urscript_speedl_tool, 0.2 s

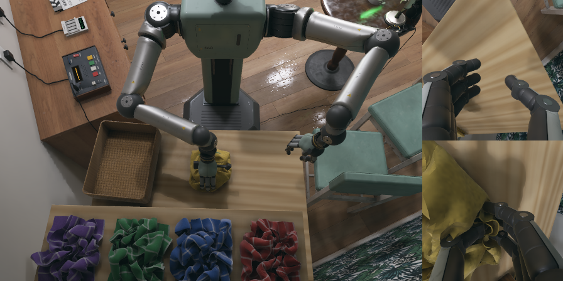R -45 1233 287, -2 82 -57, -2 -57 -82, 0, tips 0 -11 146, 23 -5 144, 0 7 149, -23 -5 145. L 317 1107 392, -25 97 6, 72 23 -66, 36, tips 0 28 145, 23 -26 146, 0 -26 147, -23 -26 146. Base. Camera 2008, -2 93 38, 100 3 0

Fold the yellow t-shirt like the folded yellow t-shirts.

speedl(in_tool([0.003, 0.049, 0.029, 0.33, -0.01, 0.00]), a=5) # right
rq_move(255) # right
set_thumb([0.000, 0.000, 0.000]) # right
set_index([0.000, 0.000, 0.000]) # right
set_middle([0.000, 0.000, 0.000]) # right
set_ring([0.000, 0.000, 0.000]) # right
speedl(in_tool([0.000, 0.000, 0.000, 0.00, 0.00, 0.00]), a=5) # left
rq_move(182) # left
set_thumb([0.000, 0.000, 0.000]) # left
set_index([0.000, 0.000, 0.000]) # left
set_middle([0.000, 0.000, 0.000]) # left
set_ring([0.000, 0.000, 0.000]) # left
set_base([0.000, 0.000, 0.00])
